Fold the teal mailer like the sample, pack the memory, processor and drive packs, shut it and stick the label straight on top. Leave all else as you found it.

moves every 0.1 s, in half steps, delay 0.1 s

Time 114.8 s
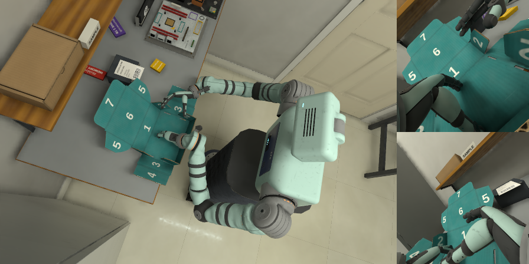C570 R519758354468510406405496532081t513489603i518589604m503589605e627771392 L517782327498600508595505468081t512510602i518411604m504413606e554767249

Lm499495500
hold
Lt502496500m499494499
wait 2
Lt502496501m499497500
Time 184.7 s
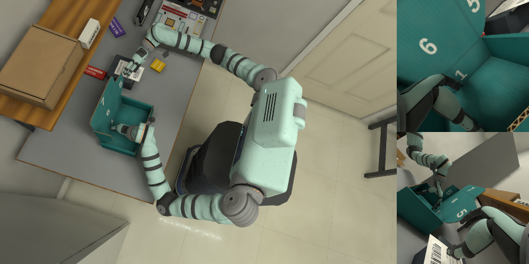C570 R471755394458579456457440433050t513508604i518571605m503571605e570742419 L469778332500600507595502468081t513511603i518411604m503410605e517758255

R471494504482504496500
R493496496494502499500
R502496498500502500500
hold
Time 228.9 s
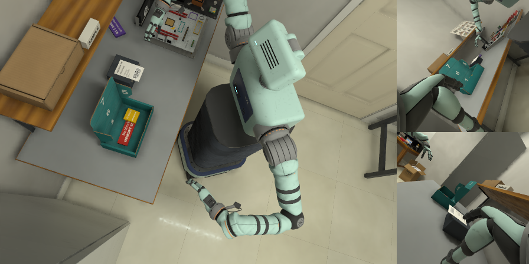C570 R491754444486592464451462422081t512490603i518588604m503589605e556667477 L543752268466589529559544432081t513511603i518411604m504411606e638744242

R415514546511514494500
R417526548516520493500
R418536551518524489500
R418542551521528488500
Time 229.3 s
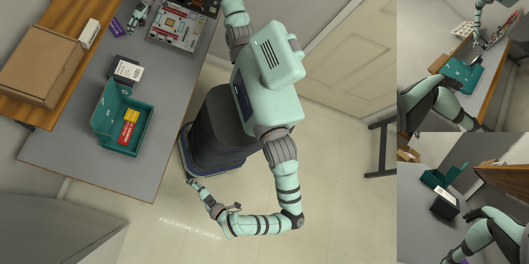C570 R473759455489596474440473425081t512490603i518588604m503589605e553686485 L543752268466589529559544432081t513511603i518411604m504411606e638744242

R419544547523528488500
R420542543523528488500
R420536543523528486500
R426528544523526486500
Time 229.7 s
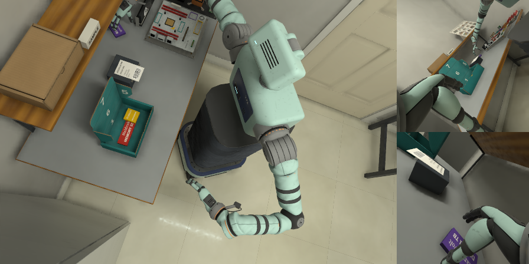C570 R454769466495599491424491436081t512490603i518588604m503589605e544705483 L543752268466590529559544432081t513511603i518411604m504411606e638744242

R453514529516516493500
hold
R502496502
hold
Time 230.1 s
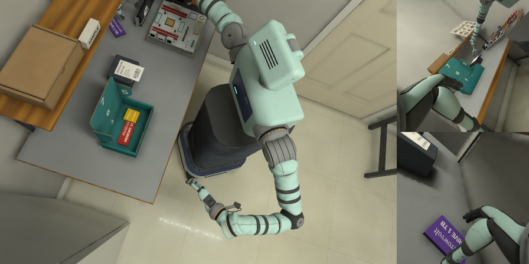C570 R446773471500600500418500443081t512490603i518588604m503589605e533710477 L543752268466590529559544432081t513511603i518411604m504411606e638744242

R502498500t500505501i500495501m500498500
R500510500t500508501i500491501m500495500
R498522500
R498526500t500505500i500494500m500495500
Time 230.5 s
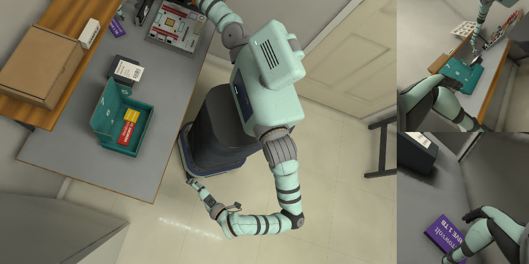C570 R446774471500600500418500443075t513496605i517582605m503586605e533711477 L543752268466589529559544432081t513511603i518411604m504411606e638744242

R498526502500498500500t500504500i500495500m500495500
R500522500t500505500i500495500m500495500
R502516500t500505500i500495500m500495500
R502508500t500505500i500495500m500495500
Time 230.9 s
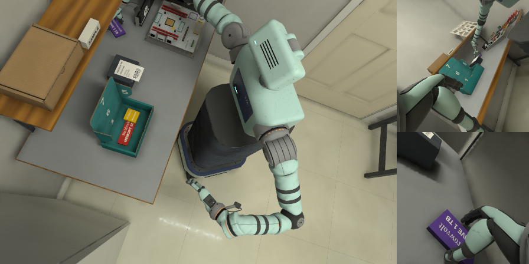C570 R445781471500600500418500443063t513501605i517575605m504580605e531715475 L543752268466589529559544432081t513511603i518411604m504411606e638744242

Rt500505500i500495500m500495500
Rt500505500i500495500m500495500
R502496498t501500500i500499500m500495500
Rt500499500m500495500
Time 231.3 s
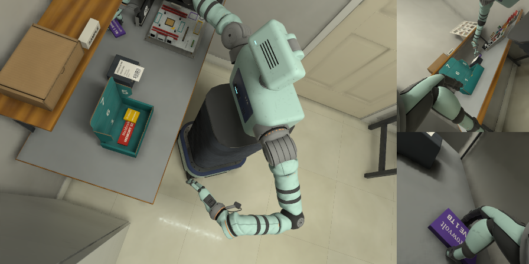C570 R445782471500600500418500443055t512505604i517571605m504574605e531716474 L543752268466589529559544432081t513511603i518411604m504411606e638744242

Rm500495500
Rm500495500
Rt500503500i500498500m500500499
Rt500509500i500495500m500499499
Rt501514500i500493500m500498500
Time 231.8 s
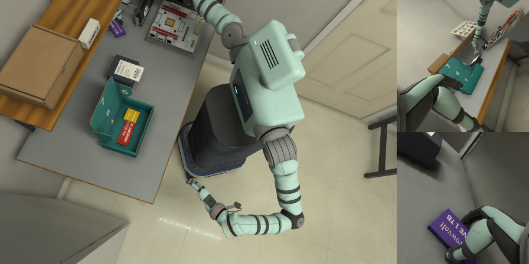C570 R445782471500600500418500443054t513504604i517570605m504570605e531716474 L543752268466589529559544432081t513511603i518411604m504411606e638744242

Rt501514500i500492500m500496500
Rt501513499i500491499m500494499
Rm500494499
hold
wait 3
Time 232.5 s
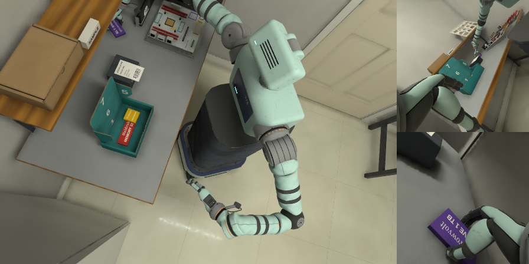C570 R445782471500600500418500443051t513506604i518569605m504569605e531716474 L543752268466589529559544432081t513511603i518411604m504411606e638744242

R504476501
R508456500498500502500
R522446494490496510500
R535440489480490518500
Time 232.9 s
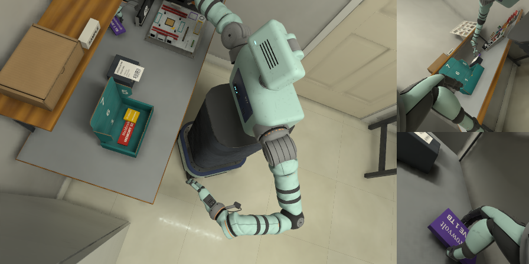C570 R446776471498600498418498442051t513506604i518569605m504569605e532713476 L543752268466589529559544432081t513511603i518411604m504411606e638744242

R540438471475488521500
R536444452475490523500
R531448439474490525500
R528448430474488527500
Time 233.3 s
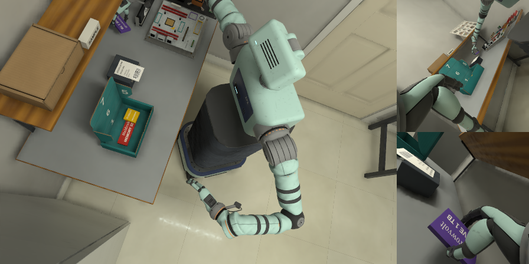C570 R453763463482596480426474439051t513506604i518569605m504569605e544707484 L543752268466589529559544432081t513511603i518411604m504411606e638744242

R529450428472490527500
R528454434475490523500
R518470461485494515500
R507488487
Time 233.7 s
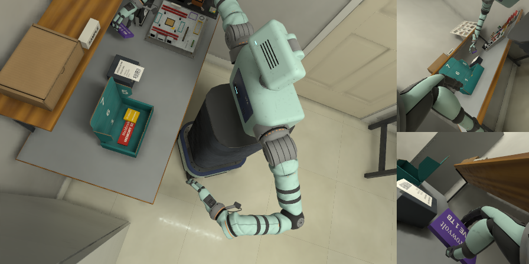C570 R458753448468587463437451440051t513506604i518569605m504569605e553706488 L543752268466589529559544432081t513511603i518411604m504411606e638744242

hold
R500496500498498500500
R502496498
hold
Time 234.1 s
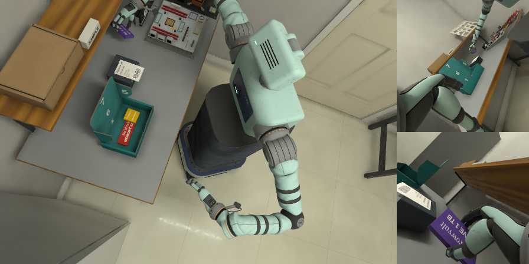C570 R458753447467586461438449440051t513506604i518569605m504569605e554707488 L543752268466589529559544432081t513511603i518411604m504411606e638744242

B500500499
B500505493
B500514480
R503494496 B500524466
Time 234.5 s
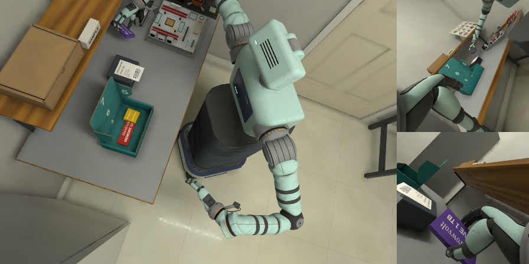C570 R461754450466586461436449443051t513506604i518569605m504569605e559707487 L540751268467590529557544430081t513511603i518411604m504411606e636744239

B500533454
B501540443
B502545435
B502549431
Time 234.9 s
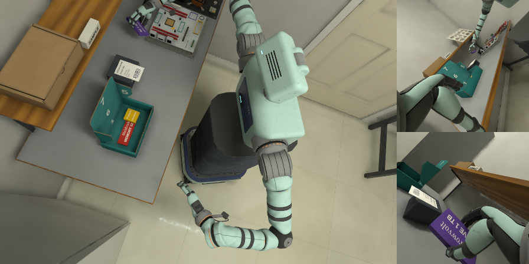C570 R479753454461586467429449452051t513506604i518569605m504569605e576706480 L531752264471589534546544423081t513511603i518411604m504411606e624744225

B502550429
B502549429
B501546433
B501542440
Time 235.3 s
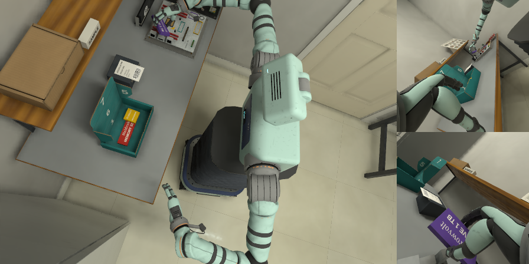C570 R505753459455586476420449469051t513506604i518569605m504569605e606707463 L515752261480589540528544415081t513511603i518411604m504411606e597744203

B501535450
B500527461
B500518474
B500508488
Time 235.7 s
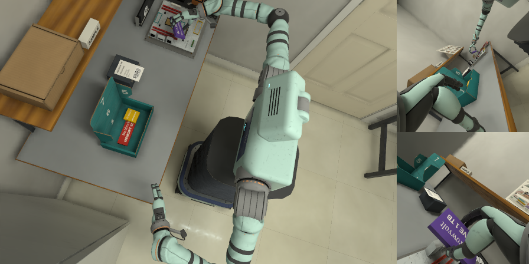C570 R524753458452586483416449481051t513506604i518569605m504569605e627707444 L503752261486589543515545412081t513511603i518411604m504411606e572744190

hold
hold
hold
hold
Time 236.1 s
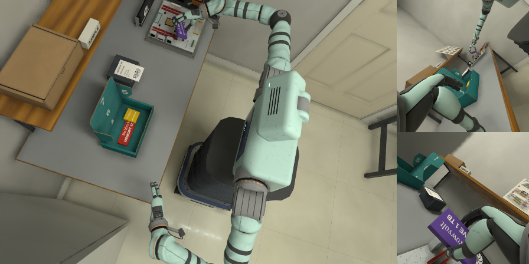C570 R525753459451586483416449482051t513506604i518569605m504569605e628707443 L504752262486590542515544411081t513511603i518411604m504411606e571744190

hold
R471492463499512506500
R439488430498522510500
R428486420496526511500
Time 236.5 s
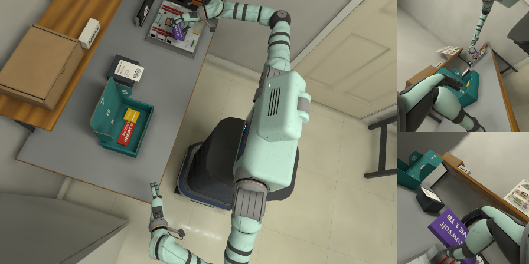C570 R517752451447584487417446489051t513506604i518569605m504569605e627707444 L504752262486589542515544412081t513511603i518411604m504411606e572744190

R429486418496526511500
R432488413496524509500
R439490410497520505500
R452494403495514495500
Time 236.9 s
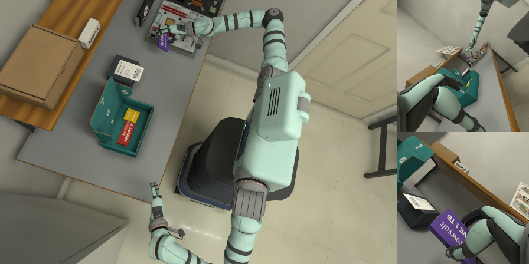C570 R504751436441580494420441504051t513506604i518569605m504569605e620707445 L503752262486590542515544412081t513511603i518411604m504411606e572744190

R468498398493508484500t500514500m500496500
R478502396494504478500
R481506394495502476500
R483506394493500474500
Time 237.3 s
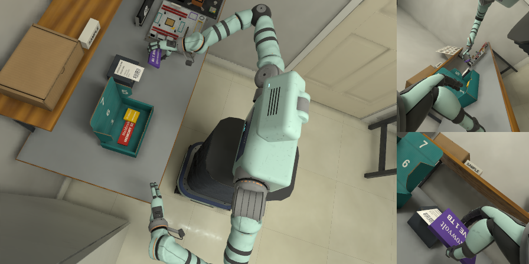C570 R497752413450587494414451512051t513506605i518569605m504569605e604705445 L503752261486589542515544412081t513511603i518411604m504411606e572744190

R482506396493500474500
R482504396495502476500
R485504395496506479500e402520468
R489504394501510484500e399522457
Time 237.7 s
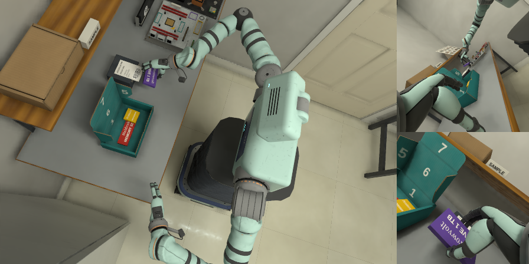C570 R493754389467594490406469515051t512506605i518569605m504570606e586709442 L503752262486590542515544412081t513511603i518411604m504411606e572744190

R493504393505514487500e395526444
R497502393506516489500
R497504393508518489500
R495504393508518491500
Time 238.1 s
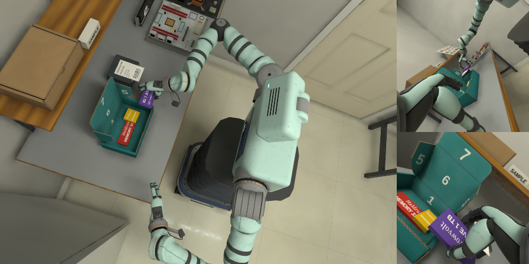C570 R491756365477597497406478525051t512506605i518569605m504570606e563715429 L503752261486589542515544412081t513511603i518411604m504411606e572744190

R492502396508516491500
R476502407506510489500e427498397
R457502420503504486500
R442502435499498485500
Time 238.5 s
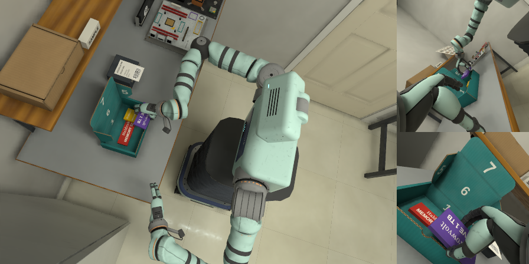C570 R487757343485599504407485533051t512506605i518569605m504570606e543717407 L503752261486589542515544412081t513511603i518411604m504411606e572744190

R433502450495494485500
R425502456495492485500
R430502461495490487500
R457498479495494493500
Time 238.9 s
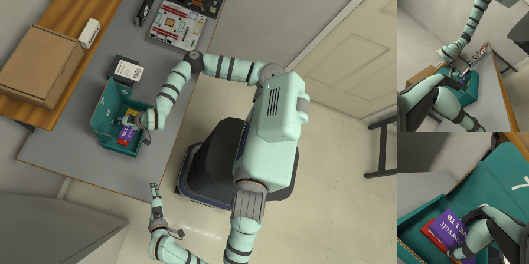C570 R470759329500600501404500529051t512506605i518569605m504570606e535716385 L503752261486589542515544412081t513511603i518411604m504411606e572744190

R486496497
hold
hold
hold
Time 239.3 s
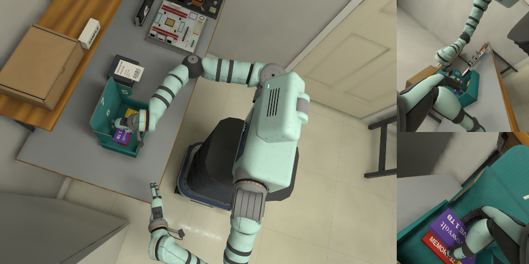C570 R469759329501600500404500528051t512506605i518569605m504570606e534716384 L503752261486589542515544412081t513511603i518411604m504411606e572744190

hold
R502498502
R501498504
hold
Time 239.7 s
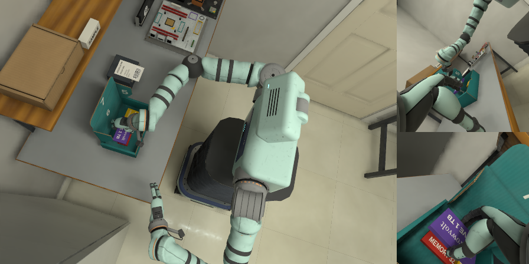C570 R468759329500600500404500528051t512506605i518569605m504570606e534716384 L503752261486589543515544412081t513511603i518411604m504411606e572744190

hold
hold
R502524500
R502550498
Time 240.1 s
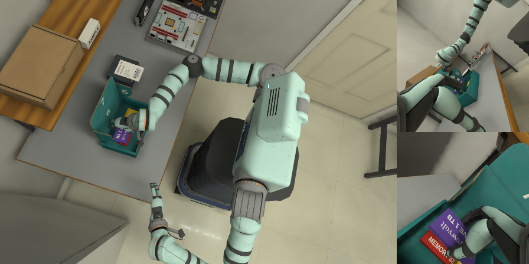C570 R468760329500600500404500528051t512506605i518569605m504570606e534716384 L503752261486589542515544412081t513511603i518411604m504411606e572744190

R504560499
R504558503
R504544503t502513499i499492500
R504528501
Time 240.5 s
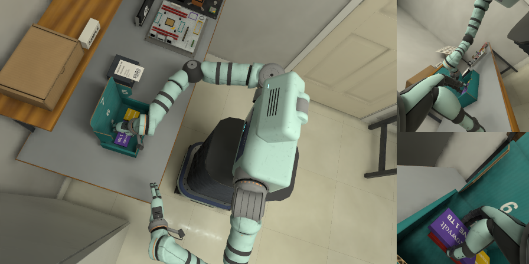C570 R468774329500600500404500528051t512506605i518569605m504570606e536723383 L503752261486589542515544412081t513511603i518411604m504411606e572744190

R502516500
R502512500
R504506501
hold
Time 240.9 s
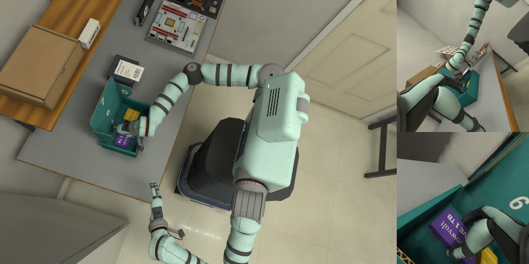C570 R468778329500600500404500528051t514506605i517570606m503570606e537726382 L503752261486589542515544412081t513511603i518411604m504411606e572744190

Rt499513499
hold
Rt499509499i500493499m500497499
Rt500503500i500498500m500499500
Rt501500500i500501500m500501500
Rt500499500i500501500m500501500
Rt500498500i500502500m500502500
R502498502t500498500i500502500m500502500
Rt500495500i500506500m500507500
Rt500490500i500511500m500512500
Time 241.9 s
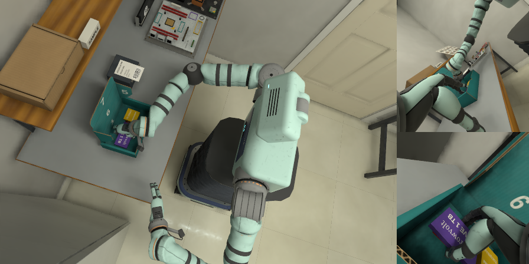C570 R468778329500600500404500528056t514504604i517572605m503572605e537726382 L503752261486589543515544412081t513511603i518411604m504411606e572744190

Rt499492500
Ri501506500
hold
hold
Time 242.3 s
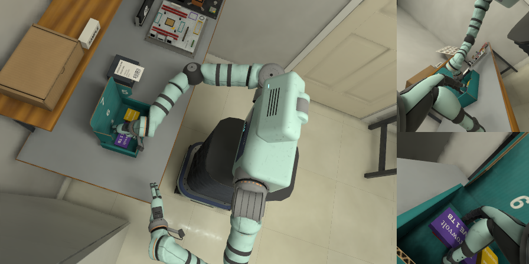C570 R468778329500600500404500528077t513495604i518584605m503584606e537726382 L503752261486589542515544412081t513511603i518411604m504411606e572744190

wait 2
R504494501
R504482501
R502466500e493478503
R502448500
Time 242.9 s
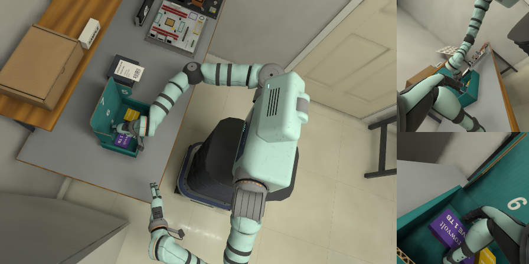C570 R468775329500600500404500528077t513495604i518584606m503584605e536724383 L503752261486589543515544412081t513511603i518411604m504411606e572744190

R502436502
R504432503
R504434501
R502458500
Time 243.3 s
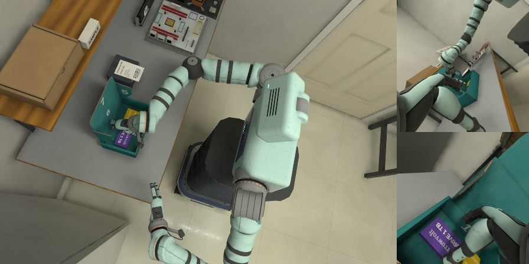C570 R468762329500600500404500528077t513495604i518584606m503584605e535719384 L503752261486589543515544412081t513511603i518411604m504411606e572744190

hold
R502496500
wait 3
R504496501
hold
hold
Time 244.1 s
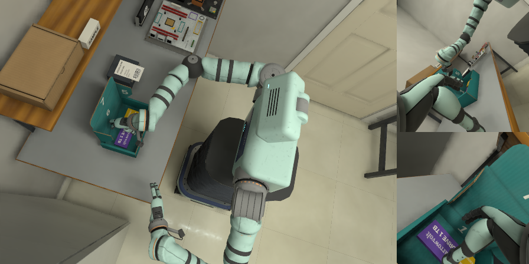C570 R468759329500600500404500528077t513495604i518584606m503584605e534716384 L503752261486589542515544412081t513511603i518411604m504411606e572744190

R506458501490498508500t500503500i500498500m500498500 L485500522499488494500t500497501i500502501m500502500
R506418501480496516500t500509500i500492500m500492500 L469502543497474485500t500491503i500506502m500503500
R504406503476496518500t500512500i500489500m500489500 L463502552497470483500t500498501i500502501m500501500
R504406501476498518500t500511500i500490500m500489500 L463504552497468483500t500489502i500507502m500504500
